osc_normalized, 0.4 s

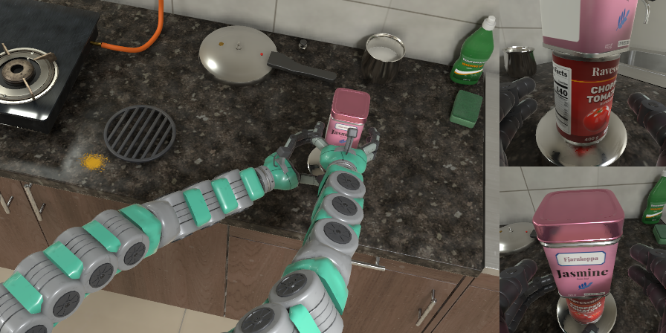R 703 -586 1144, 93 -12 -35, -13 -99 0, 92, tips 0 -55 146, 12 54 147, -12 54 147. L 724 -552 1030, 56 -82 -5, -83 -56 0, 91, tips 0 54 147, 12 -54 147, -12 -54 147. Camera -150 -394 2218, 57 0 -82, 8 -100 5

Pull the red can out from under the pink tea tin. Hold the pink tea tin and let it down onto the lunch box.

[0.202, -0.023, -0.078, 0.001, 0.001, 0.006, -0.58, 0.000, 0.000, 0.000, 0.000, 0.000, 0.000, 0.000, 0.000, 0.000, 0.110, -0.162, -0.015, 0.008, 0.004, 0.019, -0.54, 0.000, -0.004, 0.001, 0.000, -0.004, 0.001, 0.000, -0.004, 0.001]
